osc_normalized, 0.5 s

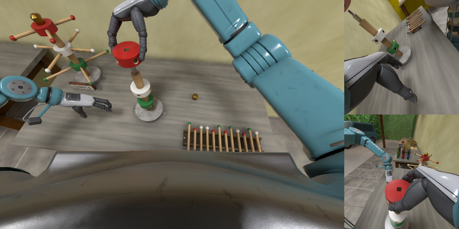R 424 129 373, -56 20 -81, 34 94 0, 72, tips 16 4 124, 21 90 126, 4 91 125. L 346 341 132, 0 0 -100, -35 94 0, 94, tips 15 8 124, 21 -101 125, 4 -102 126. Base. Head 0 65. Camera 122 0 599, 42 0 -91, 1 -100 0

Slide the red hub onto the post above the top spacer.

[0.000, 0.000, 0.000, 0.000, 0.000, 0.000, -0.17, -0.001, -0.001, -0.001, 0.002, 0.000, -0.005, -0.002, 0.002, -0.001, 0.000, 0.000, 0.000, 0.000, 0.000, 0.000, -0.96, 0.000, 0.000, 0.000, 0.000, 0.000, 0.000, 0.000, 0.000, 0.000, 0.000, 0.000, 0.000, 0.000, 0.000]
